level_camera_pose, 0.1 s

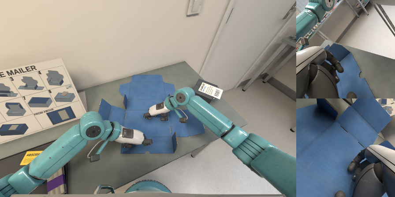R 40 582 313, 0 100 1, -100 -1 9, 30, tips 16 16 107, 16 78 108, 6 44 74. L -42 529 164, 13 99 2, -99 13 -6, 30, tips 16 -16 107, 16 -78 107, 6 -44 74. Base. Head 0 52. Camera 581, 0 79 62, 100 0 0
R510645328500600501400499509030t500500500i500500500m500500500 L490632291513599502401513494030t500500500i500500500m500500500 B500500500 E500500

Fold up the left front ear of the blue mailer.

R510650328499600500400499508032t497498502i499502501 L483633283525597502403525493030t500500499
